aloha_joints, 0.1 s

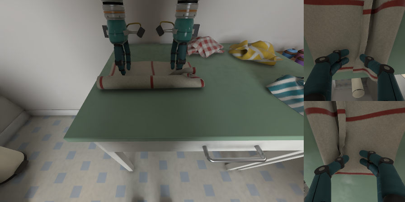R joints 83 27 -78 54 91 -83 42, 538 -96 835, -14 0 -99, 99 0 -14, 25, tips 0 -22 145, 12 20 146, -12 21 147. L joints 81 28 -75 56 87 -85 43, 536 104 833, -13 1 -99, -99 0 13, 25, tips 0 22 146, 12 -21 147, -12 -21 147. Torso joints 487. Base. Head 0 49. Camera 186 0 1042, 66 0 -75, 0 -100 0
[1.405, 0.489, -1.302, 0.980, 1.518, -1.485, 0.752, 0.20, 0.000, 0.022, 0.146, 0.012, -0.021, 0.147, -0.012, -0.021, 0.147, 1.445, 0.472, -1.369, 0.941, 1.597, -1.454, 0.737, 0.20, 0.000, -0.022, 0.145, 0.012, 0.020, 0.146, -0.012, 0.021, 0.147, 0.487, 0.000, 0.000, 0.000, -0.002, 0.851]

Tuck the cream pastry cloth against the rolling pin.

[1.421, 0.521, -1.298, 1.040, 1.502, -1.476, 0.788, 0.21, 0.000, 0.022, 0.145, 0.012, -0.021, 0.147, -0.012, -0.022, 0.147, 1.476, 0.505, -1.396, 1.000, 1.605, -1.425, 0.774, 0.21, 0.000, -0.022, 0.145, 0.012, 0.021, 0.146, -0.012, 0.021, 0.147, 0.486, 0.000, 0.000, 0.000, -0.005, 0.850]
